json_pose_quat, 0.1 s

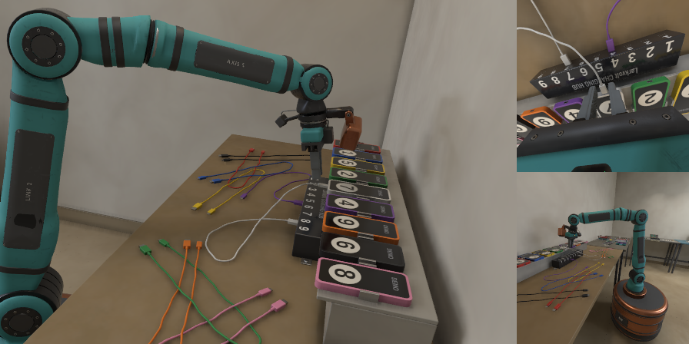R 728 144 139, 21 -7 -97, 32 95 0, 21. Camera 494 -807 513, 8 92 -37, 99 -5 10
{"arm": {"position": [0.728, 0.144, 0.139], "rotation": [0.111, 0.160, 0.981, -0.018], "gripper": 0.021}}

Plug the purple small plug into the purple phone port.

{"arm": {"position": [0.691, 0.174, 0.147], "rotation": [0.113, 0.294, 0.948, -0.035], "gripper": 0.024}}
